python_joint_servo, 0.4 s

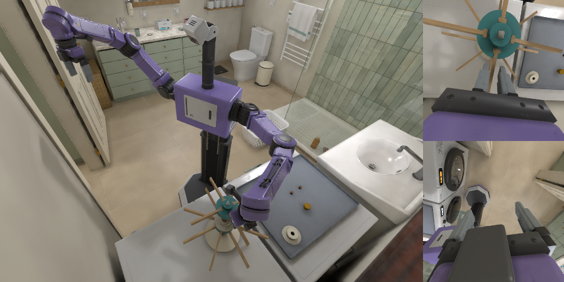R joints 169 37 27 63 67 159 114, 431 -413 581, 0 0 -100, 0 -100 0, 94. L joints 104 52 85 59 -20 -138 117, 561 405 296, -17 -19 -97, -81 58 3, 22. Torso joints 824. Base. Camera 910 449 1022, -64 -31 -70, -46 88 4
right.servo_j([2.953, 0.646, 0.475, 1.100, 1.177, 2.770, 1.990])
right.gripper.move(0.094)
left.servo_j([1.822, 0.910, 1.484, 1.034, -0.351, -2.413, 2.048])
left.gripper.move(0.022)
torso.move(0.824)
base.move(0.000, 0.000, 0.000)

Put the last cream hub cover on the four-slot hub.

right.servo_j([2.954, 0.644, 0.475, 1.100, 1.178, 2.772, 1.989])
left.servo_j([1.936, 0.988, 1.379, 1.018, -0.069, -2.594, 2.184])
left.gripper.move(0.070)
